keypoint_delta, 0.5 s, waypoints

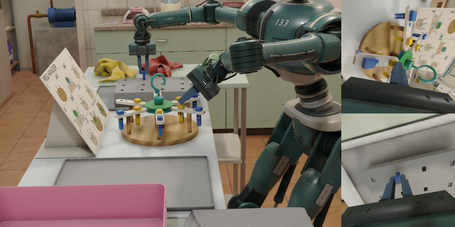R -130 593 2315, 1 100 1, 100 -1 0, 17. L 23 567 1813, -74 65 19, -63 -76 17, 0. Base. Camera 697, -1 32 95, 100 3 0

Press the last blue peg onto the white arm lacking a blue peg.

R493442451517500508482501498 L500500500497496501503503499 B500500500
